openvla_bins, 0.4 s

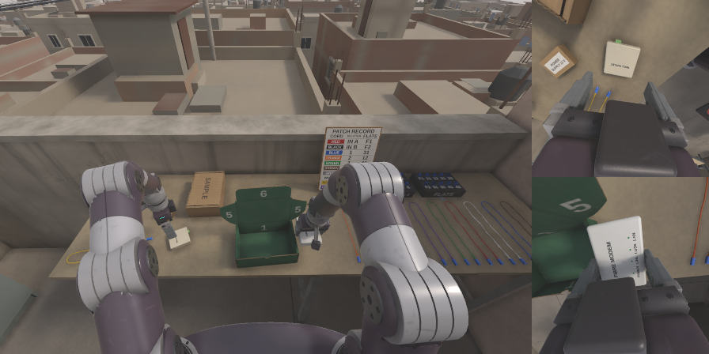R 163 205 828, 0 53 85, 100 -5 4, 80. L -372 185 847, 0 72 70, 46 62 -64, 94. Base. Camera 838, 0 -72 -69

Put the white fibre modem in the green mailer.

56 132 134 125 117 130 198 128 128 128 128 128 128 255 128 128 128
